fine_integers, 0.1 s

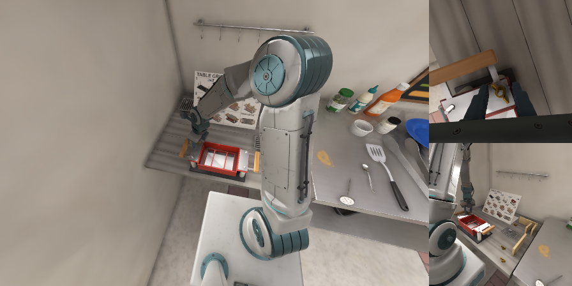R 394 333 116, 6 21 -98, 96 -29 0, 36. Base. Camera -6 163 717, 56 11 -82, 19 -98 0
39401,33262,11596,-24067,-17876,-2621,3583,0,0,0

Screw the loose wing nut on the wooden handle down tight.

39407,33278,11581,-24063,-17862,-2622,3583,1,0,-5
